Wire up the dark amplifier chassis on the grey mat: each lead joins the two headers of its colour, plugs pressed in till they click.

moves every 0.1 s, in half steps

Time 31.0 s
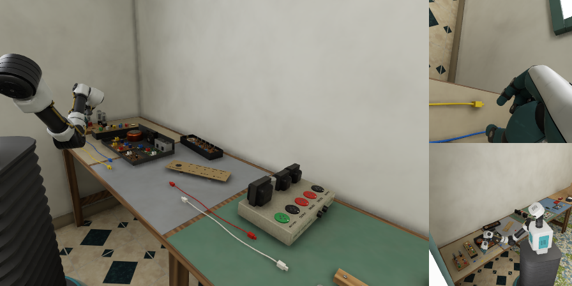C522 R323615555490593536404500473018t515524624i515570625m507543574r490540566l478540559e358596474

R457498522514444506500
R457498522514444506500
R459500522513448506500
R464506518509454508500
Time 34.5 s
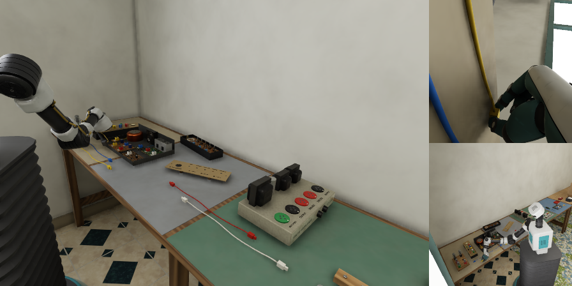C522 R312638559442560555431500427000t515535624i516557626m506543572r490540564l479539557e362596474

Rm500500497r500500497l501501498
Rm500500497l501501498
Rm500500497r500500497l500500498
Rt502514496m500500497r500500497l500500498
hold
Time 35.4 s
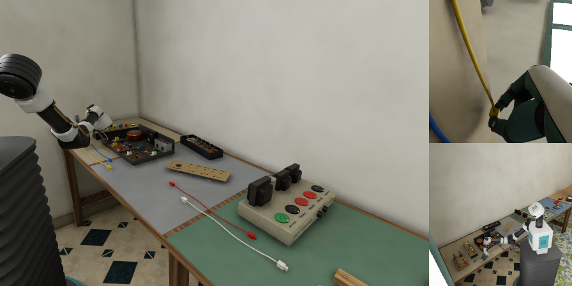C522 R312633560442561555431500428000t515536624i516557626m507544564r490541557l478541552e362596474

R513442494491526492500m500501498r499501499l500501499
R520454490486540488500
R522468491481546487500
R524480490480548490500r500502499
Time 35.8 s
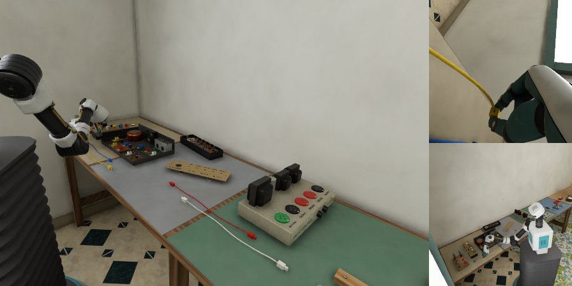C522 R317626559463570561415500448000t515536624i516557626m507545563r490542556l478542551e364601468

R523484495478548490500
R525486494478548490500
R525484494477548493500
R525486494477550495500
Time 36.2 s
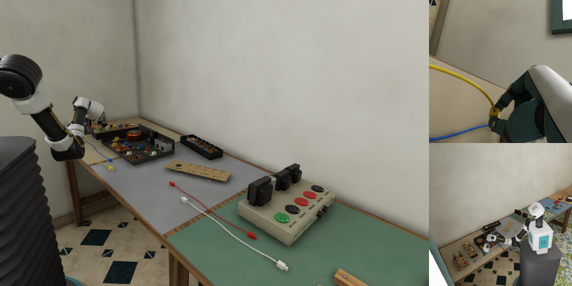C522 R324624558487581557402499478000t515536624i516557626m507545563r490543556l478542551e361604463

R525484494478550497500
R525486494477548499500
R528484495475548502500
R528486497476548503500
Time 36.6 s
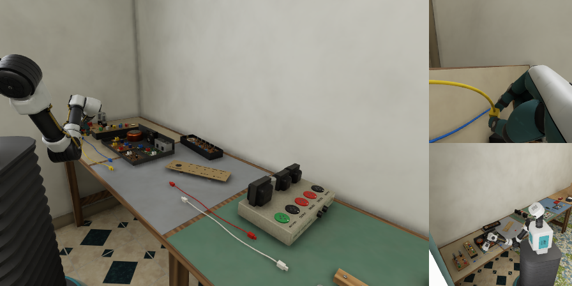C522 R330622557504589545401498511000t515536624i516557626m507545563r490543556l478542551e359605462

R528484497476550503500
R528486497477550505500
R528484497477548507500
R530486497480548510500
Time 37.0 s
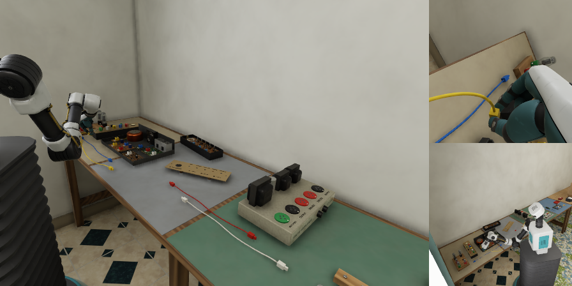C522 R336620556512596527410499543000t515536624i516557626m507545563r490543556l478542551e359604463

R532484496481548512500
R532486496481548512500
R532486496481548514500
R532486494482550516500
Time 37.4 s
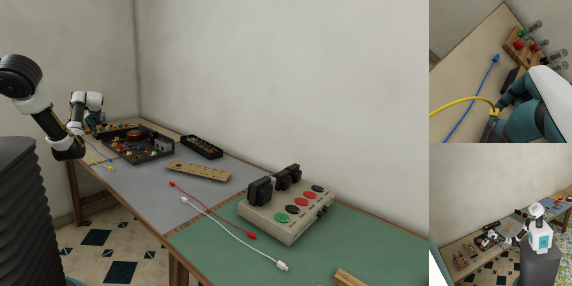C522 R342618555509599511429499570000t515536624i516557626m507545563r490543556l478542551e362604464

R534486493485550518500
R534486495487548519500
R534488495490548520500
R534488493490548522500
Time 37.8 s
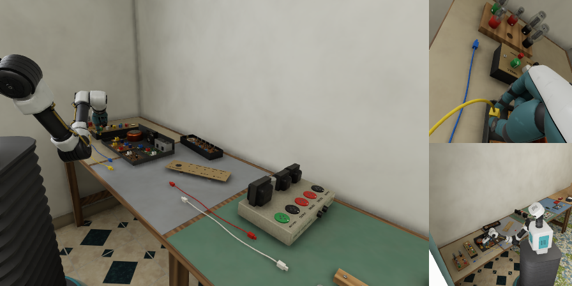C522 R349616554498600501456498590000t515536624i516557626m507545563r490543556l478542551e368604463

R534486493490548522500
R533486492493548523500
R533488492495548523500
R535488491499550523500
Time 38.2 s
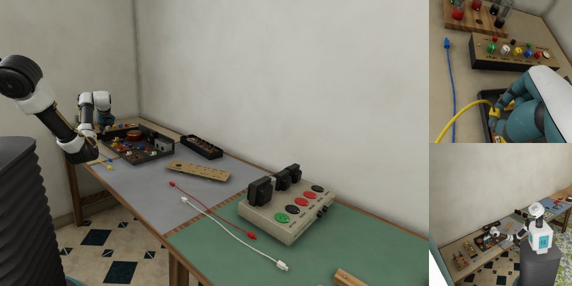C522 R355614553482598499488499599000t515536624i516557626m507545563r490543556l478542551e376605460

R535486491501550523500
R534488489502548525500
R534488489503548524500
R532488490505548523500
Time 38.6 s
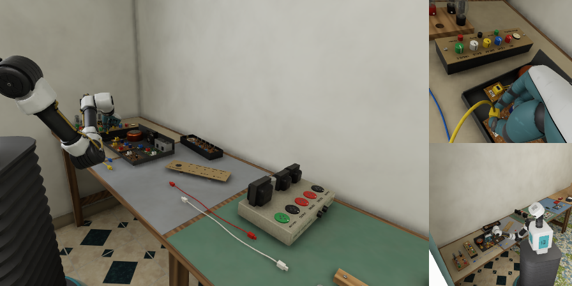C522 R362612552467594509521498598000t515536624i516557626m507545563r490543556l478542551e385605454

R532488490507550523500
R532488490509550522500
R532490488511548522500
R532488488512548519500
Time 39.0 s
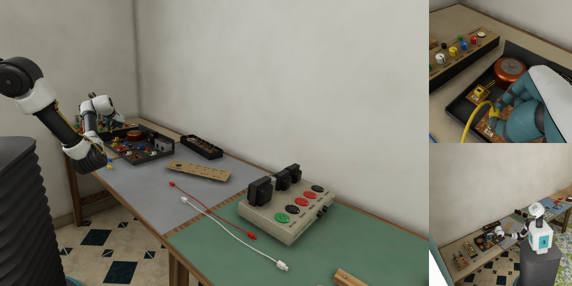C522 R368610551459587527552498585000t515536624i516557626m507545563r490543556l478542551e390606447

R530490488514548519500
R526504490514544517500
R518534490511534513500
R510554493507522508500
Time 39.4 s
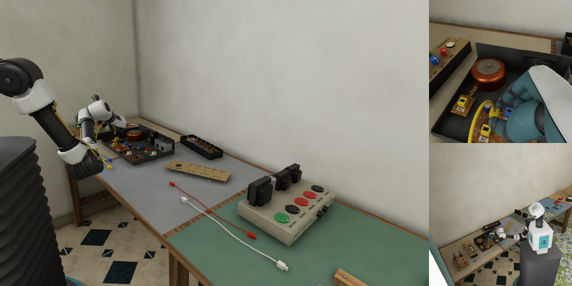C522 R373612550460580544572498570000t515536624i516557626m507545563r490543556l478542551e389609440

R503558497
R500544500
hold
hold
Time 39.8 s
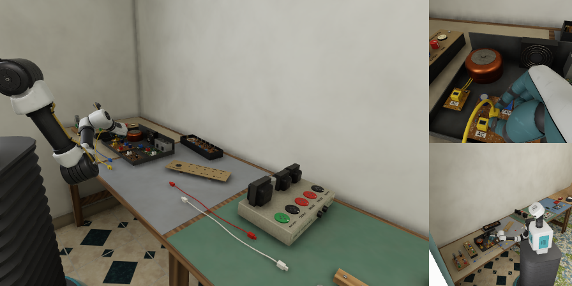C522 R374621550461579547575498566000t515536624i516557626m507545563r490543556l478542551e387611435

hold
hold
R492502507499498498500
R483508514
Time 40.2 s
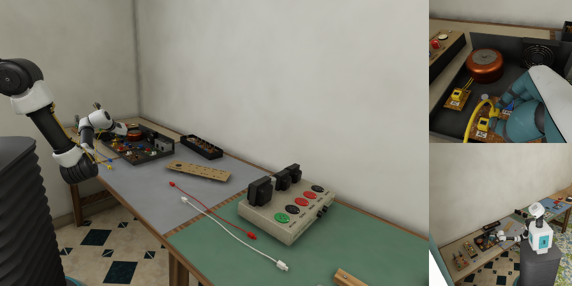C522 R373622551461580546574498567000t515536624i516557626m507545563r490543556l478542551e386611436

R478514522497496497500
R476516522497494497500
R482516516
R491514505
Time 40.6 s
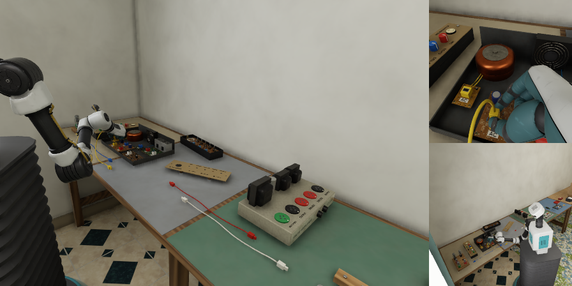C522 R369626554461581544572498569000t515536624i516557626m507545563r490543556l478542551e380612439

R497508499t503514495
R499504498
R499504498
R499504498
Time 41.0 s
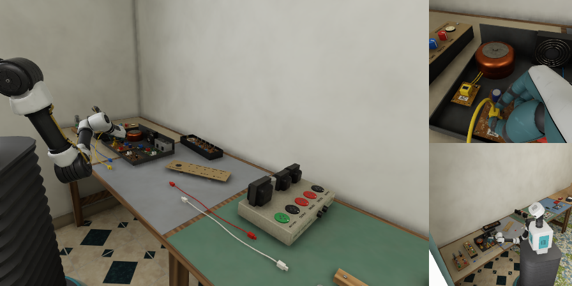C522 R369627554461581544572498569000t516536624i516557626m507545563r490543556l478542551e379612439

R499504498499500498500
R497506499496498495500
R496508501495496491500
R494508502493496490500
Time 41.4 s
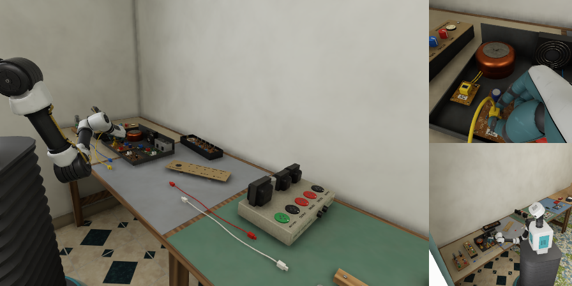C522 R370627554463583542571496570000t516536624i516557626m507545563r490543556l478542551e378612439

R496510501496498495500
R497510499499502503500
hold
hold
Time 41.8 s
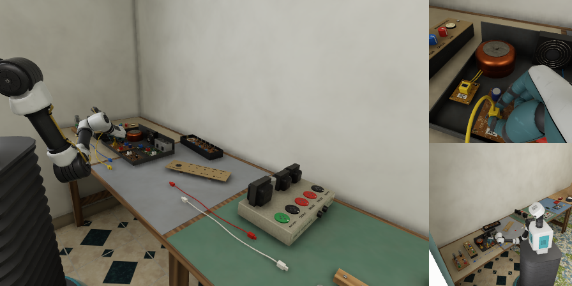C522 R369628555463583542571496570000t517536624i516557626m507545563r490543556l478542551e378612440

R497504499501500502500
Rt500513496
hold
hold
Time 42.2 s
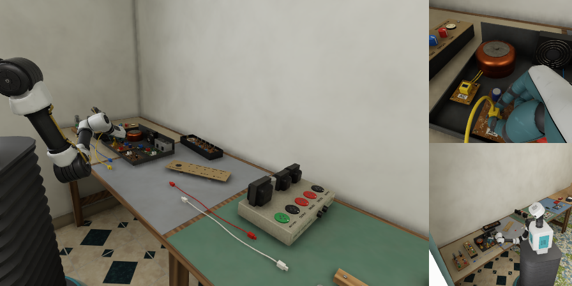C522 R369628555463582543571496570000t516535624i516557626m507545563r490543556l478542551e378612439

R497504497500500500500t502524491i505476489m500500501r500500501
R497504497503500501500t504536482i508465479
R496504495505500503500t504538479i508462476
R499506496507500502500t504538479m500500499
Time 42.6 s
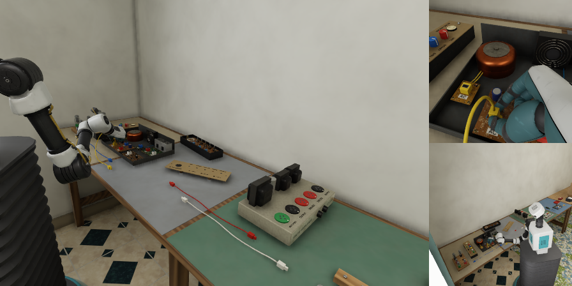C522 R369628554462581545571495570000t516537624i516557625m507545564r490543557l478542551e378612438

R499508496507500502500r500500499
R499510496506500500500i508461476
R497514497i508461475
R497516497500498500500
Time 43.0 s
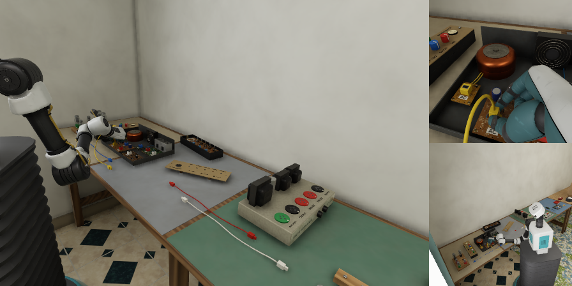C522 R369629554462579548571492570000t516537624i516557626m507545563r490543556l478542551e379612436

R497518499
R497520499
R497518499
R497520499
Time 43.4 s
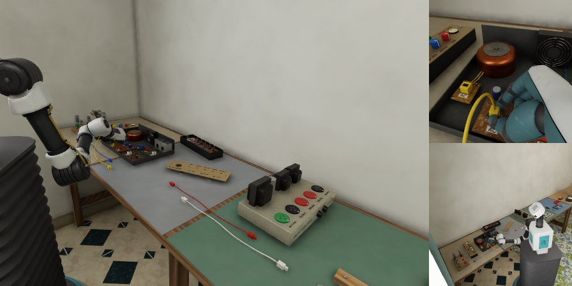C522 R369630554461578548571492570000t517538623i516558626m507545563r490543556l478542551e379612435

R497524499498498501500t503536480
R497528499
R496530499t504537480i508461476
R496532499494500500500
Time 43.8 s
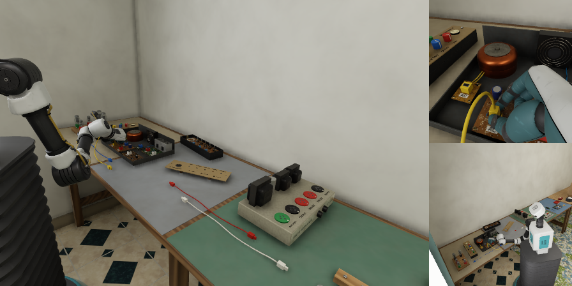C522 R369630554460577549570491571000t517538623i516558626m507545563r490543556l478542551e380612435

R496532499
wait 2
R497522497t501520492i503478491
R499512496t499500500i500499500
R497502497t499498500i498502500
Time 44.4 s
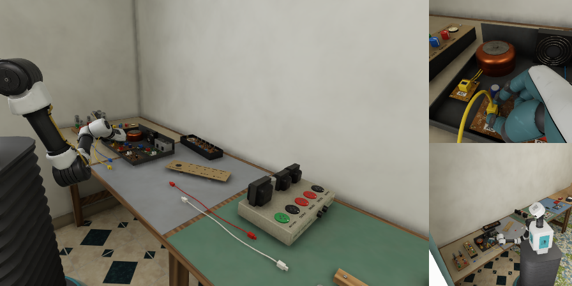C522 R370631553460578548570492571000t520537624i520560627m507545563r490543556l478542551e380612435

R495494497t497496500i494503499
R497490497t498489500i497508499m500499503r500499502l500499501
R499488496t498487500i498510498m500499506r500497503l500500503
R502482493t498491501i498508499m500499505r500499505l500499503
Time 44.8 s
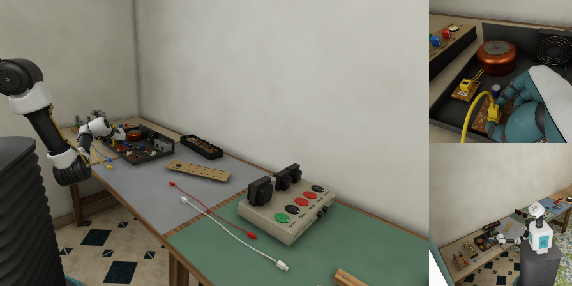C522 R369630553460579547570493571015t516526624i515569625m507543567r490541558l478541553e380612435

R505470490i499503500m500500506r500499503l501498506
R510452486m500500506r500500502
R514436483i500498500r500500502l500500503
R518422477r500500502l500500502
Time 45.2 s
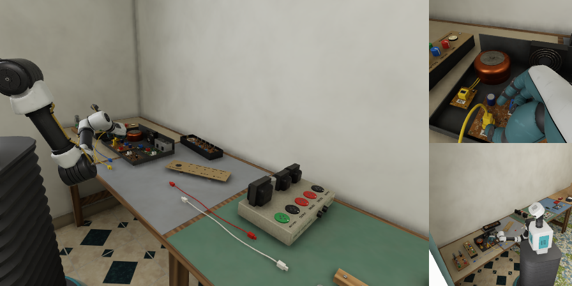C522 R372620550460579547570493571018t516524625i515570625m507543573r490541562l478540558e385611435

R519414475r500500502
R517418476r500500502
R514430479r500500502
R508456485r500500502l501500501
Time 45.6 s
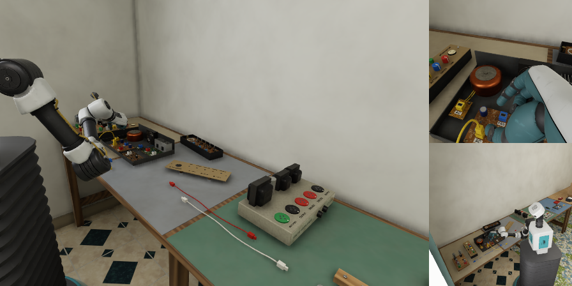C522 R376606546460579547570493571017t516524625i515570625m507543574r490541564l478539559e397606436

hold
Rr500499501
hold
hold
B502503497
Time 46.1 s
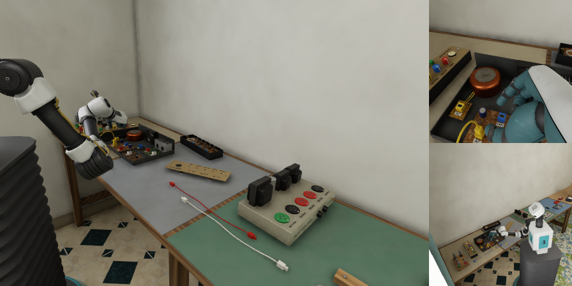C522 R376605546460579547570493571017t516524625i515570625m507543574r490540566l479539560e399605436

B506511489
B513523477
B520536465
B526546455
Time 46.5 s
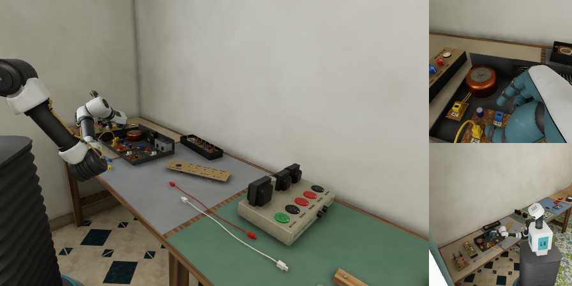C522 R377605544462579549573493568017t516524625i515570625m507543574r490540566l479539560e391605434

B530552448
B533555444
B532554445
B530551448
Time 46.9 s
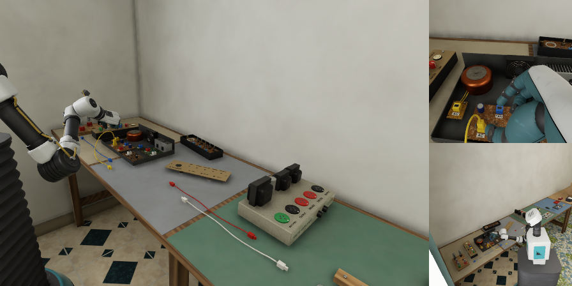C522 R371605542471579554583493555017t516524625i515570625m507543574r490540566l479539560e371605430

B527546453
B522537462
B515526474
B507513487
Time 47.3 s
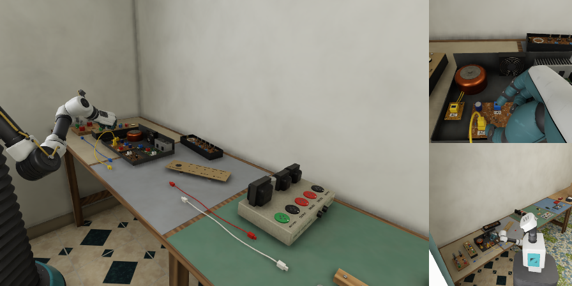C522 R368605541478579557589493545017t516524625i515570625m507543574r490540566l479539560e357604429

hold
hold
hold
hold
